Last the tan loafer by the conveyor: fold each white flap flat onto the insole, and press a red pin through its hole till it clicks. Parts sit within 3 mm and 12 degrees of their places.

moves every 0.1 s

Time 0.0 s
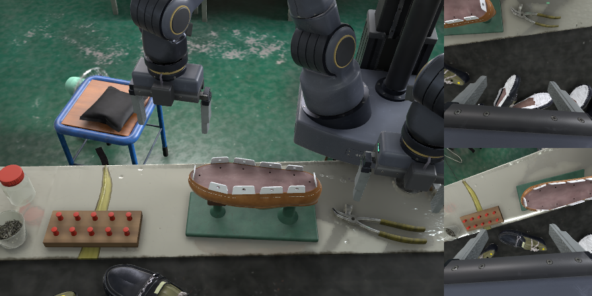C548 R477646395500600500598500482110e523562455 L570647354500600500598500482110e631568399

R501499501 L501499501
B499497500
B497491499
B494481499
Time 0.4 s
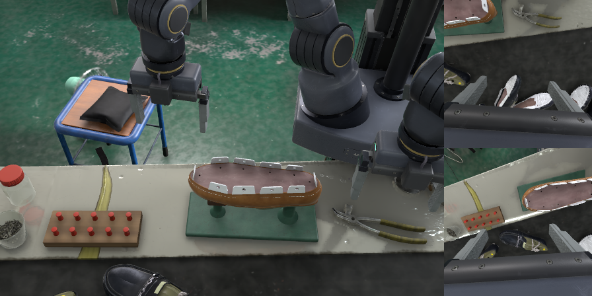C548 R476646396500600500598500482110e521562455 L568646355500600500598500482110e629568400

B491471498
B489461498
B486453497
B484445497
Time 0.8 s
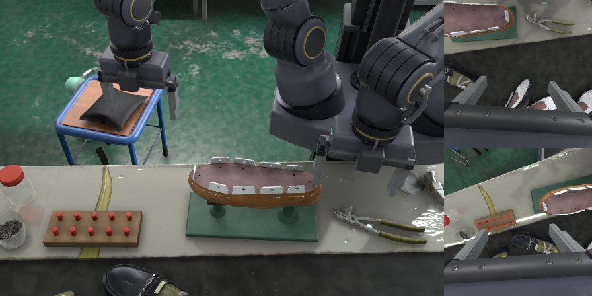C548 R460646405500600500598500481110e508562463 L551647363500600500598500481110e615568407

B482440497
B481436496
B479431496
B479431496
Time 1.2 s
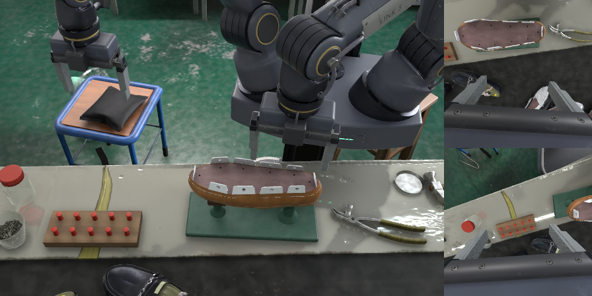C548 R434646420500600500598500480110e484562476 L526646376500600500598500480110e591568419

B479429496
B480432495
B481434496
B482439496
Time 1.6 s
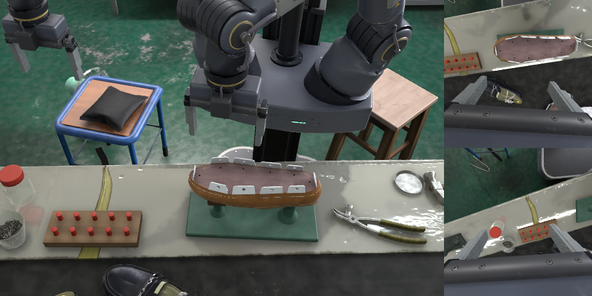C548 R408646435500600500598500479110e458562491 L499646390500600500598500479110e564568432

B483443497
B485449497
B487457498
B490467498
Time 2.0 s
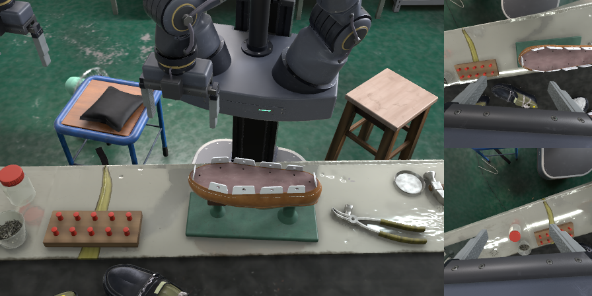C548 R389646446500600500598500478110e438562502 L479647401500600500598500478110e544568443

B493478498
B496488499
hold
hold
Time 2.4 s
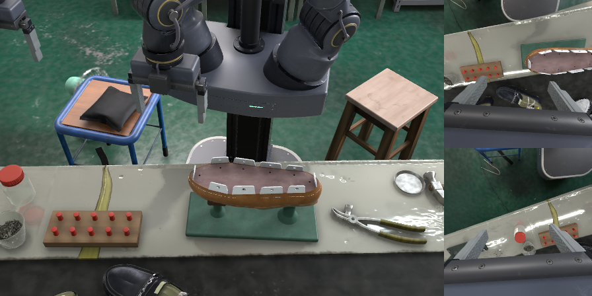C548 R385646448500600500598500478110e433562506 L476646403500600500598500478110e538568446

hold
hold
hold
hold
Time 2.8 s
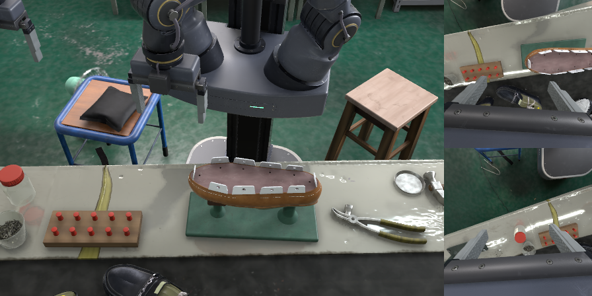C548 R385646448500600500598500478110e433562506 L476646403500600500598500478110e538568446

hold
R503503495500500500460 L502500501500504500500
R505508488500500500460 L502502502500508500500
R508516476500500500460 L502504503500514500500
R511522467 L503507503500517500500
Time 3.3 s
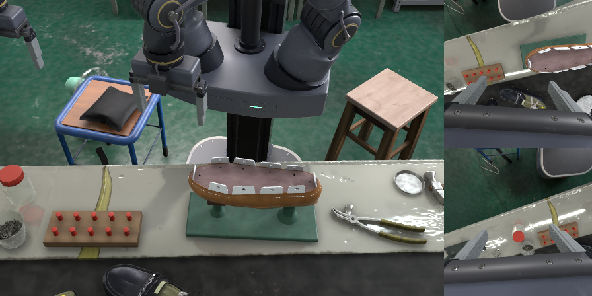C548 R387650443500600500598500478104e430564503 L476647403500600500595500468110e539568445

R513527460500500500460 L503509504500519500500
R514530456499500500460 L504512506500519500500
R515531454499500501460 L504515508500520501500
R515531455500500501465 L505517508500519501500
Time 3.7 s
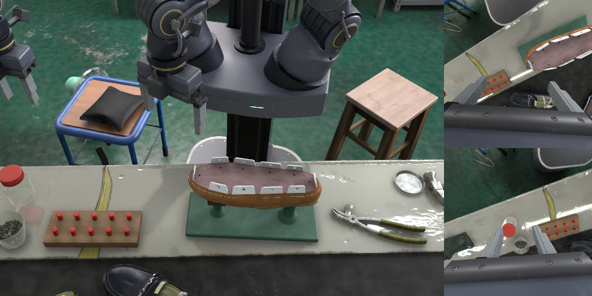C548 R392662426500600500598500478045e422569490 L477652405500600500583500444110e540568444

R515531454 L506519509500520500500
R514532454 L506520510500519500500
R514531456499500500500 L506521510500519500500
R514532457 L505521510500519500500
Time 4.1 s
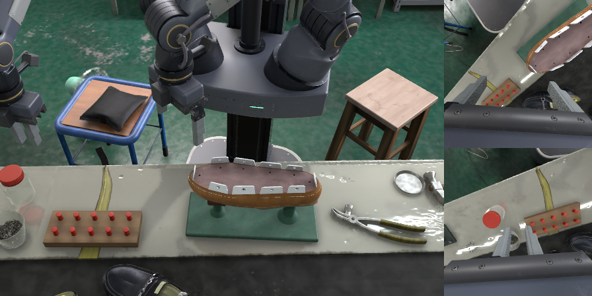C548 R398675407500600501598500478025e417578473 L479661409500600500564500423110e542569442

R513535459 L505521509500519500500
R512539461 L505522508500519500500
R511542465 L505521507500519500500
R510545469 L505520508500520500500
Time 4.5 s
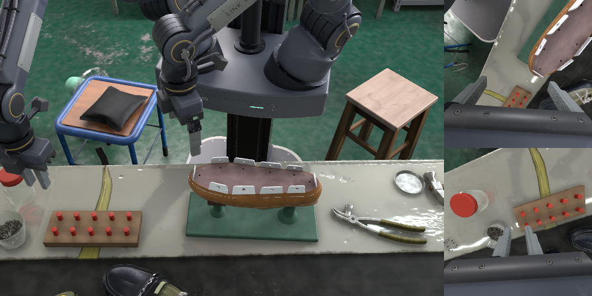C548 R403691391500600501598500478025e415590456 L480670412500600500541500409110e541570439

R508545474 L504517506500519501500
R506542480 L503514505500519501500
R505532486 L503511504500519500500
R503520493 L503508504500519500500
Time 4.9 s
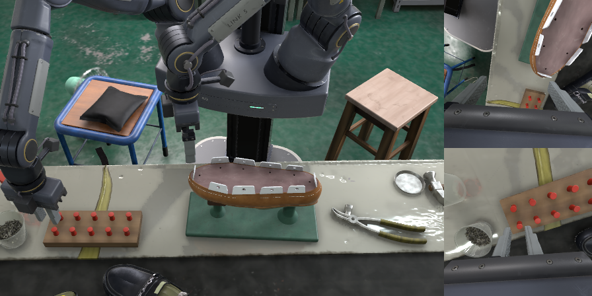C548 R406708382500600501598500478025e416603445 L481676414500600500515500401110e541572436

R502509497 L502506503500516500500
L502503502500511500500
L501501501500506500500
hold
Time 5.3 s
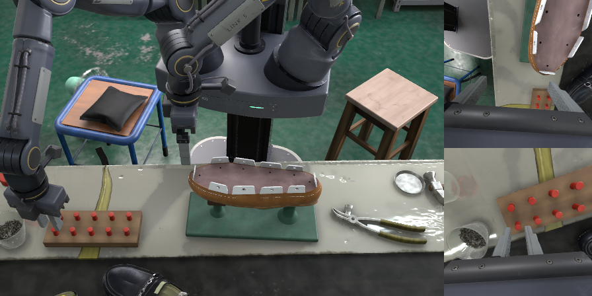C548 R406711381500600500598500478025e416605444 L481678415500600500497500400110e542573435

hold
hold
hold
R501498501
R501497501 L502499501
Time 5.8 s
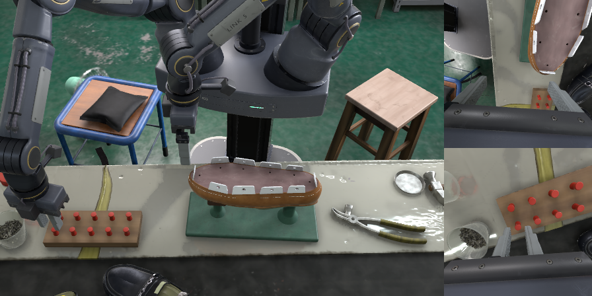C548 R406711381500600500598500478025e416605444 L481678415500600500497500400110e542573435

hold
R502498501 L502499501
hold
R501499501
L501500501
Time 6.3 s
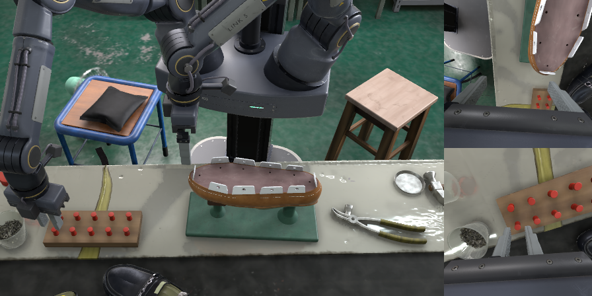C548 R406710381500600500598500478025e416605444 L482678415500600500497500400110e542573435

R501501501 L500505501
R501504501 L499510501
R501509501 L501515500
R500512500 L504516500
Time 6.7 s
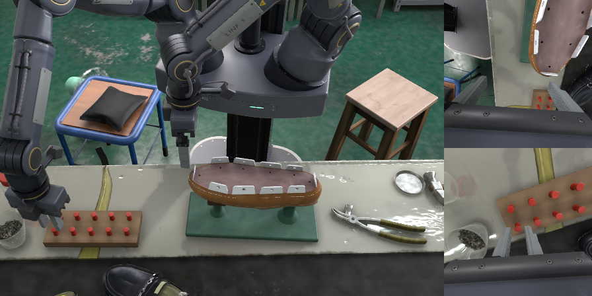C548 R406712381500600500598500478025e416606443 L481682415500600500497500400110e540574433

R500513500e496512497 L511514500
R501513500 L516510500
R501510501 L515508500
R501506500500500500475 L512507499
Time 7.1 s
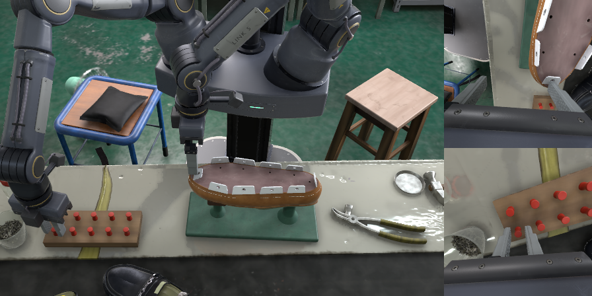C548 R406718381500600500598500478025e415610442 L486687415500600500497500400110e541575432

L506499495
L503491489
L503488476
L507490465
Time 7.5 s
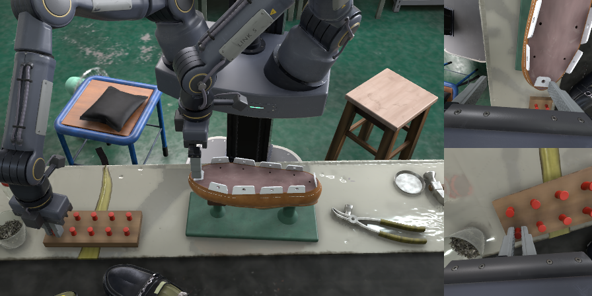C548 R406718381500600500598500478011e415611442 L487685410500600500497500400110e543575431

R501499501 L517493463
L525495467
L524502474
L516510479
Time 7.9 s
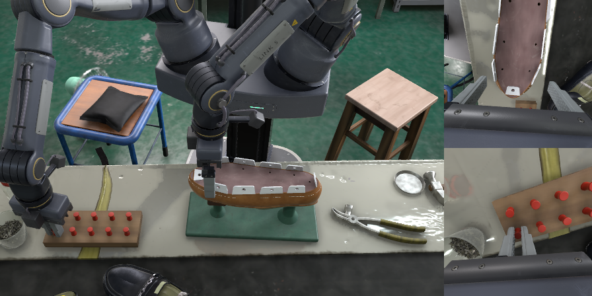C548 R406718381500600500598500478011e415610442 L495683396500600501497501400110e550577427

L509513484
L506511488
L506506497
L507497508
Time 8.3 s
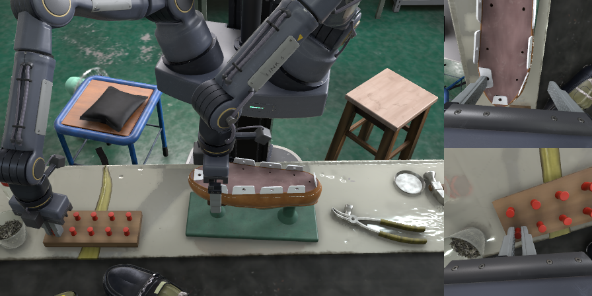C548 R406719381500600500598500478011e414610442 L498688391500600501498501400110e550580424

L505490521
L504489527
L504497527
L504505524
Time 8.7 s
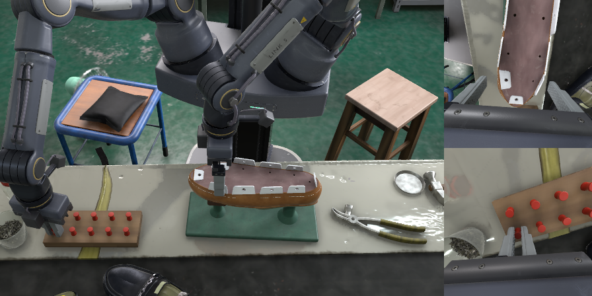C548 R406718381500600500598500478011e415610442 L499685401500600500497500400110e552575429

L504510518
L503509515
L502502505
L503493494
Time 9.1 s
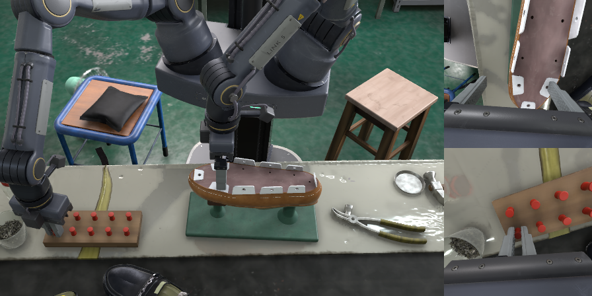C548 R406719381500600500598500478011e415610442 L500687406500600500497500400110e551574430

L506485483
L510482477
L518489478
L524500481
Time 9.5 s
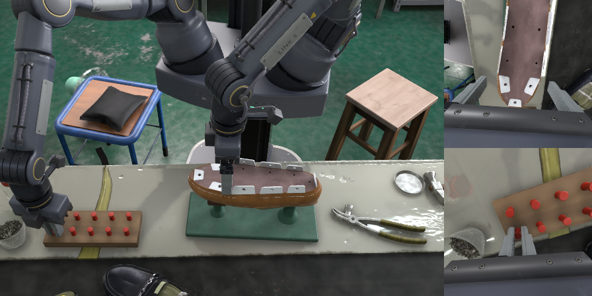C548 R406719381500600500598500478011e415610442 L504682398500600500497500400110e556574430

L520509484
L512513485
L507513487
L506511490
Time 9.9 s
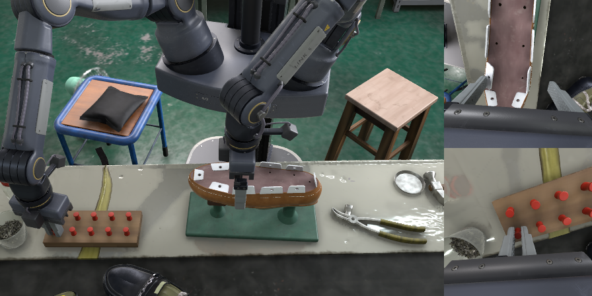C548 R406718381500600500598500478011e414610442 L510686392500600501497501400110e558576426

L504503498499500500500
L503495508
L504490519
L504489526
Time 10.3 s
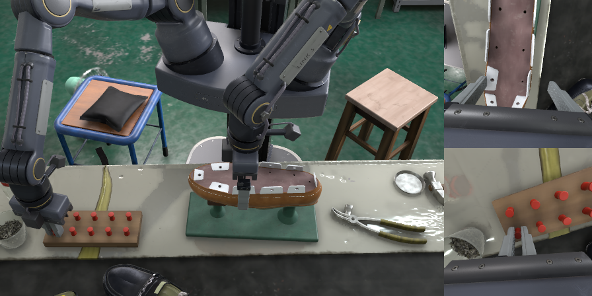C548 R406719381500600500598500478011e415610442 L511686394500600500497500400110e559575428

L504497527
L504506523
L503510518
L502509514
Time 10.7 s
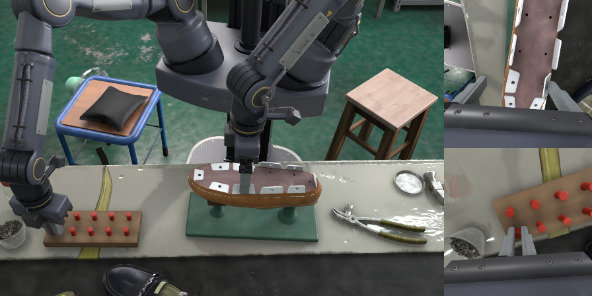C548 R406718381500600500598500478011e415610442 L512686403500600499497499400110e560572432

L503506510
hold
hold
hold
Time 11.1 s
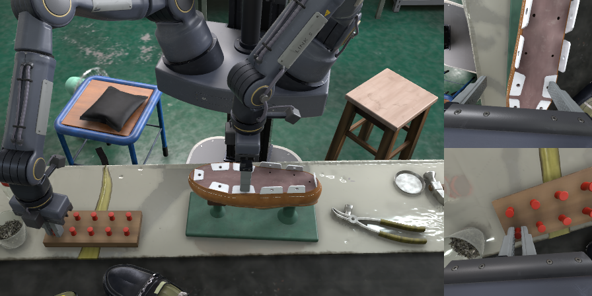C548 R406719381500600500598500478011e415610442 L513688405500600499497499400110e559572432

L502497497
L503491491
L507484482
L512482478
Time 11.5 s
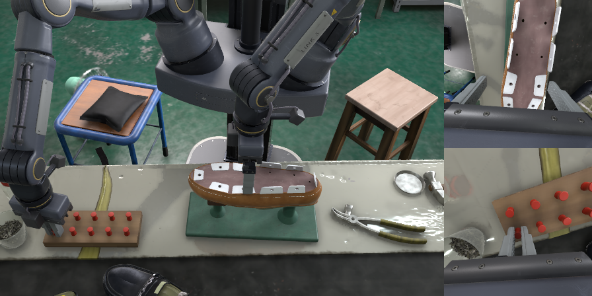C548 R406719381500600500598500478011e414610442 L514684400500600500497500400110e562572432

L522490478
L528500479
L524509482
L514513484
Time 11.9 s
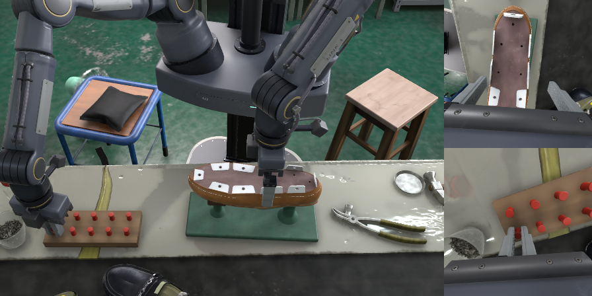C548 R406718381500600500598500478011e414610442 L524684392500600500497500400110e568573431

L507514486
L504511489
L504503500
L503494512
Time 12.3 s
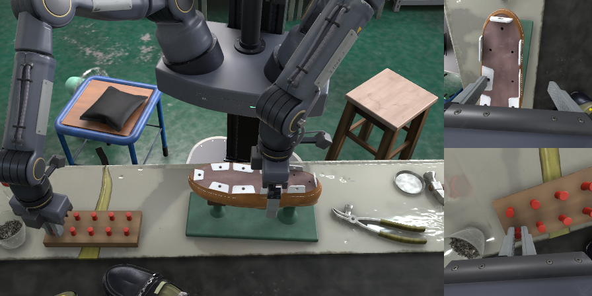C548 R406719381500600500598500478011e414610442 L525687389500600501497501400110e567575428

L504490523
L504490530
L504497531
L503506527
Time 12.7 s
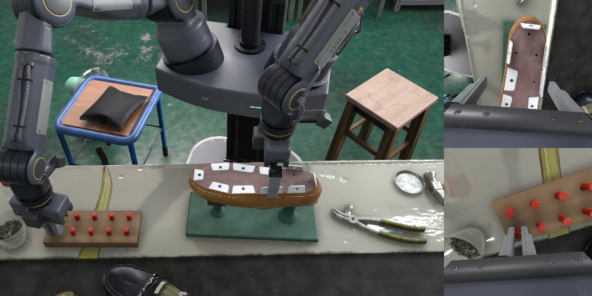C548 R406718381500600500598500478011e415610442 L526685400500600500497500400110e570570434

L503510521
L503509516
L504503506
L504493493
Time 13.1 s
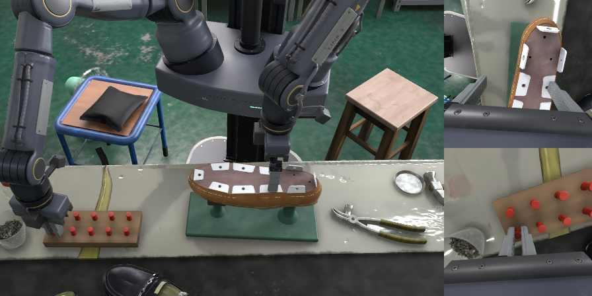C548 R406719381500600500598500478011e415610442 L527687404500600500497500400110e569570436

L506485481
L510481474
L518489473
L524500475
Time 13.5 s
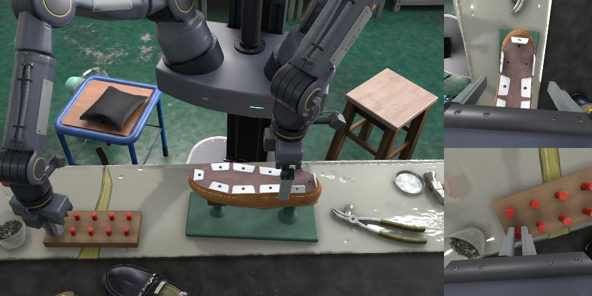C548 R406718381500600500598500478011e415610442 L533682394500600500497500400110e573570436

L521510479
L513514482
L506513486
L505510490
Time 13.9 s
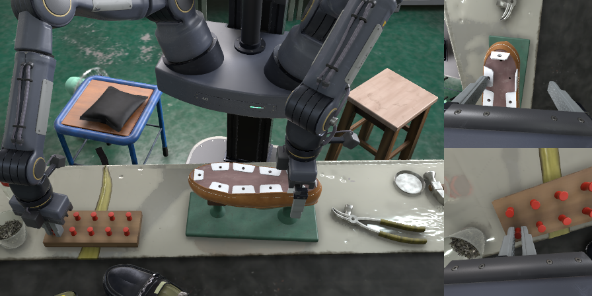C548 R406718381500600500598500478011e414610442 L538687387500600501497501400110e575574431

L505503501
L504494514
L504490527
L504489533
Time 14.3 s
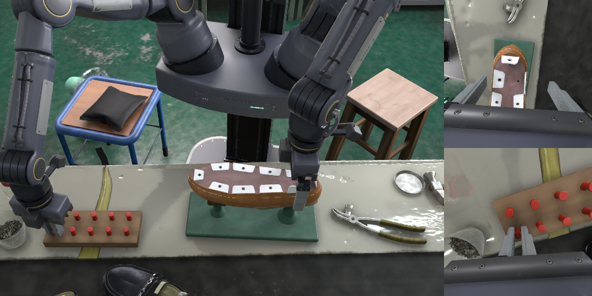C548 R406718381500600500598500478011e415610442 L539685394500600500497500400110e576572434

L504497534
L504506529
L503511523
L502508518
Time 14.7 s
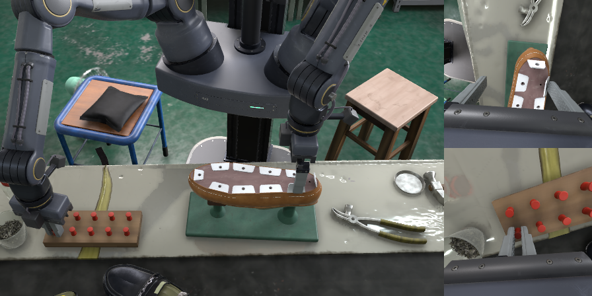C548 R406718381500600500598500478011e415610442 L540687404500600499497499400110e577568440

L505502514
L509492507
L517484503
R501498501 L526482505
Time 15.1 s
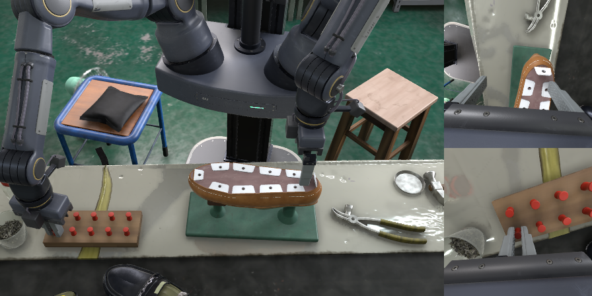C548 R406719381500600500598500478011e415610442 L545683407500600500497500400110e580567444

R501492501 L533488509
R501482500 L533496511
R503468500 L522505509
R506458502 L506511505
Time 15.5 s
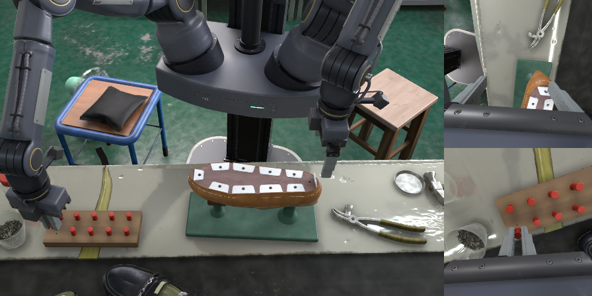C548 R407710381500600500598500478011e415606444 L555683410500600500497500400110e586565452

R515453504 L492512503
R527453507500500500500 L484510502
R540459509 L485509501
R547465510 L489508501
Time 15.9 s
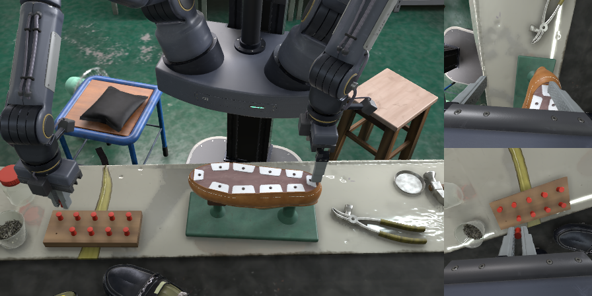C548 R419692384500600500598500478011e420592450 L550687411500600500498500400110e583566447

R552469511 L494500501
R554472512 L498489501
R555475512 L506477501
R556479512e518483506 L515469501
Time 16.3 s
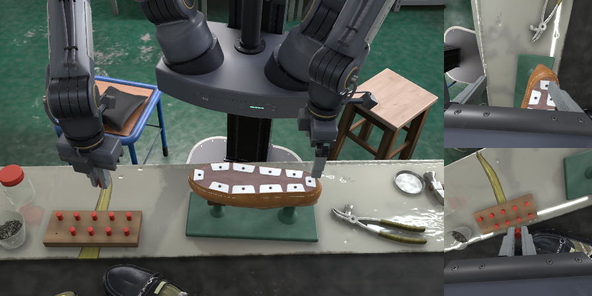C548 R440681389500600500598500478011e429581454 L551682411500600500497500400110e584565450

R557482512e518486504 L529472502
R559485513e520488502 L542478503
R558488513 L550484504
R559491513 L553486504
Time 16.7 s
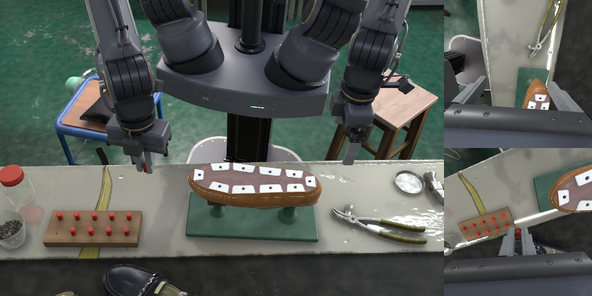C548 R464676394500600500598500478011e437576456 L568673412500600500497500400110e590562464

R559493512 L555487504
R556496511 L555487504
R545502510 L554487503
R533509508 L554487504
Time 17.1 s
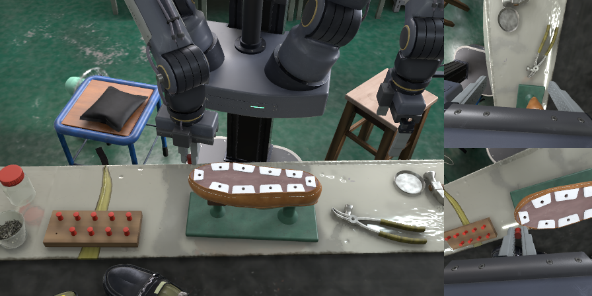C548 R485675399500600500598500478011e447574454 L590668414499600500497500400110e591561475

R517514504 L550488504
R507516502 L545489504
R501510501 L533491503
L522494502
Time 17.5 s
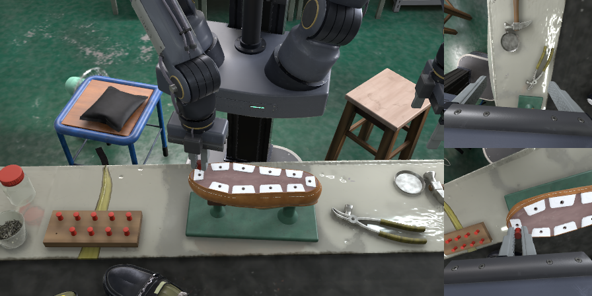C548 R488681399500600500598500478011e451576451 L607664415500600500497500400110e591561478

L509497501
L502499501
hold
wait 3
R499500501 L498499501
